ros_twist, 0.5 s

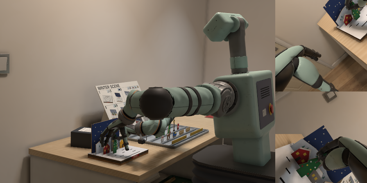R 535 100 80, 59 -9 -80, 80 14 58, 0, tips 16 51 95, 18 61 107, 4 61 105. L 403 311 124, -1 0 -100, -100 0 1, 81, tips 13 10 103, 18 -89 104, 3 -90 105. Base. Camera -370 1470 508, 51 -85 -13, -86 -51 4

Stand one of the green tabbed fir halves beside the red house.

right_twist: {linear: {x: 0.000, y: -0.001, z: -0.008}, angular: {x: 0.00, y: 0.00, z: 0.00}}
right_gripper: {position: 0.001}
right_thumb: {thumb_x: 0.000, thumb_y: 0.000, thumb_z: 0.000}
right_index: {index_x: 0.000, index_y: 0.000, index_z: 0.000}
right_middle: {middle_x: 0.000, middle_y: 0.000, middle_z: 0.000}
left_twist: {linear: {x: 0.000, y: 0.000, z: 0.000}, angular: {x: 0.00, y: 0.00, z: 0.00}}
left_gripper: {position: 0.081}
left_thumb: {thumb_x: 0.000, thumb_y: 0.000, thumb_z: 0.000}
left_index: {index_x: 0.000, index_y: 0.000, index_z: 0.000}
left_middle: {middle_x: 0.000, middle_y: 0.000, middle_z: 0.000}
cmd_vel: {linear: {x: 0.000, y: 0.000}, angular: {z: 0.000}}
